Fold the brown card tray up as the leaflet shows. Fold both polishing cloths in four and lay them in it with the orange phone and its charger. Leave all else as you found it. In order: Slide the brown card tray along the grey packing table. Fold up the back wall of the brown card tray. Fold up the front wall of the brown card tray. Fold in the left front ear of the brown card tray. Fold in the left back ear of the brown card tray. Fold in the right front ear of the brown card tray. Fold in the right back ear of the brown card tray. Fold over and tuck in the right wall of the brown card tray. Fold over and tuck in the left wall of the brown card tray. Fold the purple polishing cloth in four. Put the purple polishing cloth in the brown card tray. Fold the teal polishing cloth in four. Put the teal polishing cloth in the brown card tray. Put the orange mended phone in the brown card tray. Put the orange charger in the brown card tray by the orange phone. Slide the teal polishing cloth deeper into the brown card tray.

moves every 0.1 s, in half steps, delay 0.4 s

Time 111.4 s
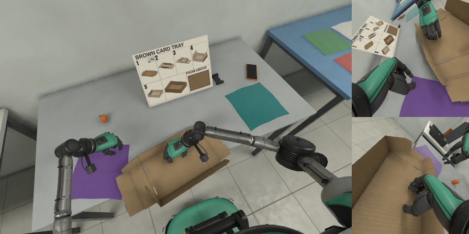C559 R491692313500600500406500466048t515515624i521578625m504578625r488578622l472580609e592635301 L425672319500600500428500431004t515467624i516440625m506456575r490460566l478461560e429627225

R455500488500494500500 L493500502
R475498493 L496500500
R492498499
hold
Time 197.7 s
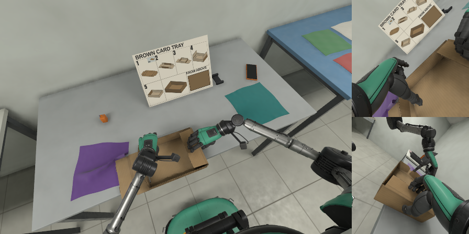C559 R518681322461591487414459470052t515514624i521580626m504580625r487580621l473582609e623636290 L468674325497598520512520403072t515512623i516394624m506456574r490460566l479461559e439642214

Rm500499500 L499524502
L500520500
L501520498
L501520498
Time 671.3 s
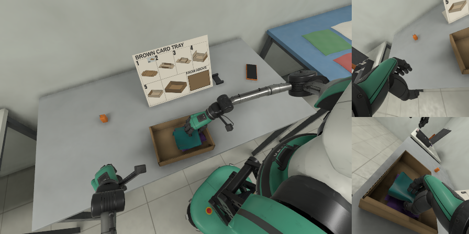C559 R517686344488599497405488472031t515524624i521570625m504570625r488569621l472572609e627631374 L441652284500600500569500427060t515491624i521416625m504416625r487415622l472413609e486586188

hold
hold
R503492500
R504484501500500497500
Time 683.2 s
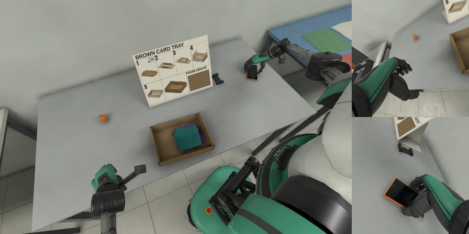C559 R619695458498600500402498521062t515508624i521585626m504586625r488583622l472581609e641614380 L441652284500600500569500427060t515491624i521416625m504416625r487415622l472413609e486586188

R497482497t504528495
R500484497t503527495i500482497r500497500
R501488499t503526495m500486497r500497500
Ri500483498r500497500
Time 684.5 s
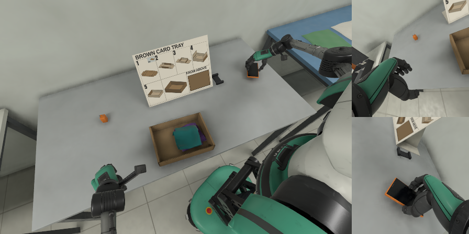C559 R619689457498600500402498521057t515512624i520583626m504585626r488574621l472577609e647609379 L441652284500600500569500427060t515491624i521416625m504416625r487415622l472413609e486586188

R501510501i501483498r500501500
R500510500t501521497i500487499m500490498
R500506500t500507500i500496500m500496500
R500504500t500499500i499501500m499500500l500501500
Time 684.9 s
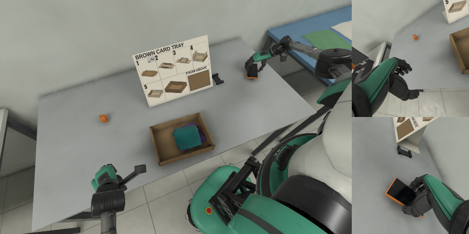C559 R619691457498600500402498521057t515512624i520583626m504585626r488573621l472577609e644611380 L441652284500600500569500427060t515491624i521416625m504416625r487415622l472413609e486586188

Rt500499500i500502500m500501500r500501500l500502500
Rt500498500i500503500m500503500r500502500l500503500
Rt500498500i500504500m500503500r500503500l500503500
Rt500493500i500506500m500507500r500507500l500507500
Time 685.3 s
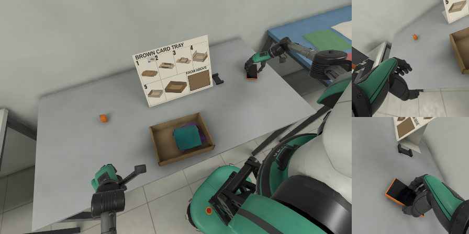C559 R619693457498600500402498521058t514512624i521583626m504585626r488574621l472577609e642613380 L441652284500600500569500427060t515491624i521416625m504416625r487415622l472413609e486586188

R501500501t501489500i500511500m500513500r500517500l501512499
Rt501488500i500514499m500513499r500518500l501513498
Rt501492500i501509499m500506499r500514500
Rt500497500i501501500m500499500r500507500l499505498
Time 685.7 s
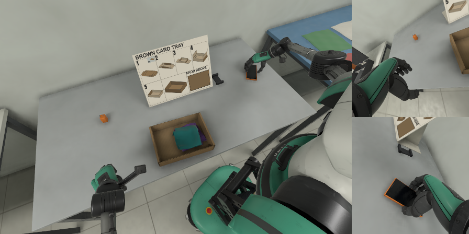C559 R619693457498600500402498521065t514508624i520587626m504589626r488577621l472582609e642613380 L441652284500600500569500427060t515491624i521416625m504416625r487415622l472413609e486586188

Rm500496500l499503499
Ri500497500
hold
R500500500
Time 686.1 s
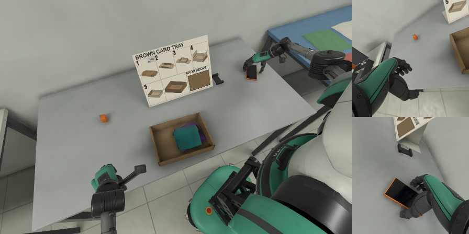C559 R619693458498600500402498521087t515497624i521598625m504598626r488596622l473595607e641613380 L441652284500600500569500427060t515491624i521416625m504416625r487415622l472413609e486586188

hold
hold
R499502499
hold
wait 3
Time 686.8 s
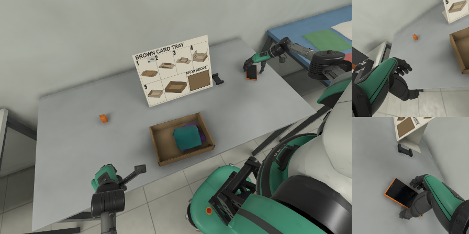C559 R619693458498600500402498521084t515497624i521596625m504596625r488597622l472597606e641613380 L441652284500600500569500427060t515491624i521416625m504416625r487415622l472413609e486586188

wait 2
Ri500501500
Rt500498500i501503500m500502500r500492500l500498501
Rt500495499i502507500m501505500r500466492l502480504
Rt500492499i502508499m502508500r501447469l506452494
Rt500493499i502506499m502508500r502455451l507444467
Rr502478455l504465453
Rl501490462
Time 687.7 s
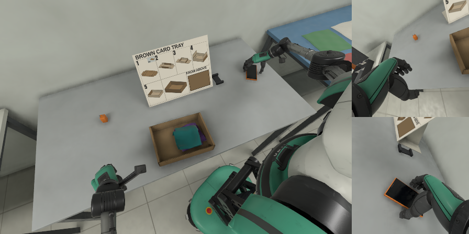C559 R619694458498600500402498521087t515496624i522598625m504597625r488592622l472596607e641613380 L441652284500600500569500427060t515491624i521416625m504416625r487415622l472413609e486586188

Rl500500485
Rr500500498l500501495
R501500501t500505501i500495501m500495500r500500498l500500497
Rt500510501i500489501m500489500r500500499
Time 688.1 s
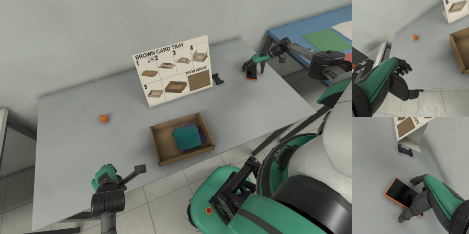C559 R619694458498600500402498521096t515488623i524606624m506606626r490540571l479537570e641613380 L441652284500600500569500427060t515491624i521416625m504416625r487415622l472413609e486586188

R499502501t500508502i500495501m500495500r500500499
R500502503t500502500i500499500
R500502503t500502500i500498500m500498500
R500500503499502499500t500508501i499494501m500495500r500500499l501501499
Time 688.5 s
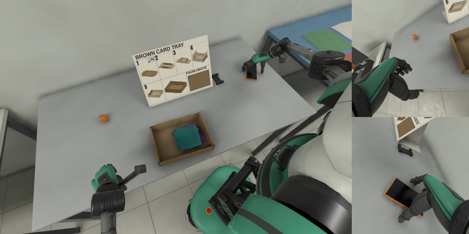C559 R619694458498600500402498521096t515491624i524603625m506603626r490540566l478539560e640613380 L441652284500600500569500427060t515491624i521416625m504416625r487415622l472413609e486586188

R500500503t500501500i500499500m500499500r500501500l501500500
R497502503t500503500i500499500m500499500r500501500
R499502501501500499500t500509500i500496500m500496500r500500498l500500498
R500502500t500501500i500497500r500499500l500501500
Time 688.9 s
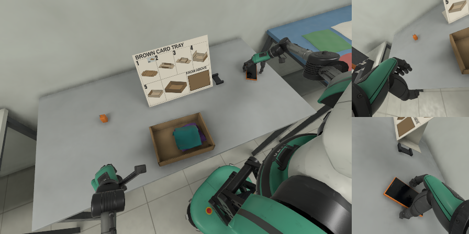C559 R619694458498600500402498521083t515499625i524596626m506597626r490540566l478539560e636614381 L441652284500600500569500427060t515491624i521416625m504416625r487415622l472413609e486586188

R501502499t500501500i500497500m500495500l500500501
R499502499t500500499i500500499m500498500r500500501l500500501e494502500
R500502500t501512499i500495500m500495499r500501498l500500498e487504502
Rt501523499i499490501m500490499r500500497
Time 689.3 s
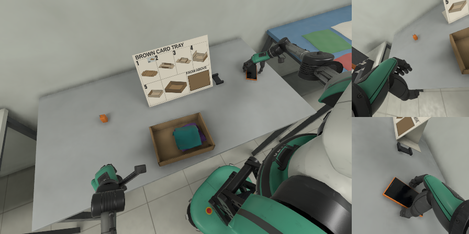C559 R619695459499600500402499522074t515505625i524593626m506594626r490540565l479539559e634615381 L441652284500600500569500427060t515491624i521416625m504416625r487415622l472413609e486586188

Rt500497500i500499500m501500500r500500501l500500501
Rt500493500l500500502
Rt500508500i500498500m500495500r500500501l500500501
Rt501521498i500492500m500490499r500500498l501500497
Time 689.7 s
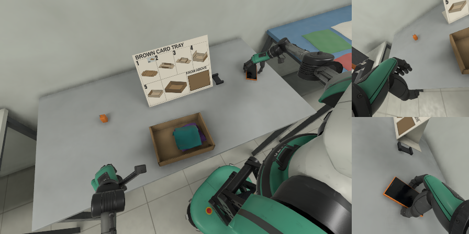C559 R619695459499600500402499522067t515508624i524590626m506589625r490540564l479539558e632615381 L441652284500600500569500427060t515491624i521416625m504416625r487415622l472413609e486586188

Rt501531496i499488500m499486498r500500497l501500497
Rt502527496r500500497
R499502499t502527496i499488500m500486498r500500497l501500498
Rr500500497l501500498
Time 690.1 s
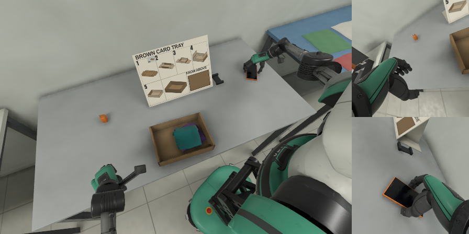C559 R619695459500600500402500522066t515507625i523588626m506588625r490540565l478539559e632615382 L441652284500600500569500427060t515491624i521416625m504416625r487415622l472413609e486586188

Rr500500497l500500498
Rr500500497l500500498
hold
Rr500501498l500501498
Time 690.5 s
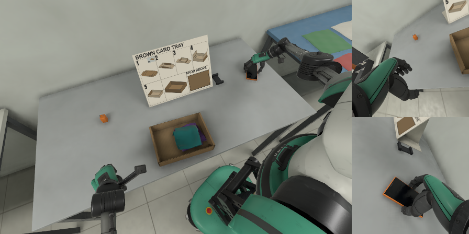C559 R619695459500600500402500522063t515510625i523587626m506587625r490540561l479539555e632615382 L441652284500600500569500427060t515491624i521416625m504416625r487415622l472413609e486586188

hold
hold
Rr499501499l500501499
hold
hold
Rr500501499l500501499
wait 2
R500498500e517498497
R500494500e534492497
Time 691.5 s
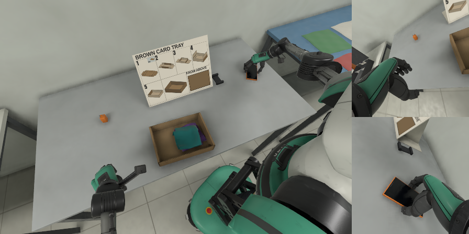C559 R619695459500600500402500522063t515510625i523587626m507587625r490542556l478542551e632615382 L441652284500600500569500427060t515491624i521416625m504416625r487415622l472413609e486586188

R500488500
R500484497
R500480497
R500480497
R499482499
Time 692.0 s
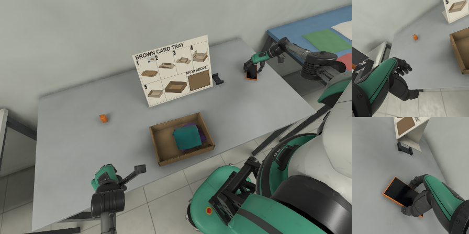C559 R619694459500600500402500522063t515510625i523587626m507587625r490542556l478542551e638614381 L441652284500600500569500427060t515491624i521416625m504416625r487415622l472413609e486586188

R497486497
R500492497
hold
hold
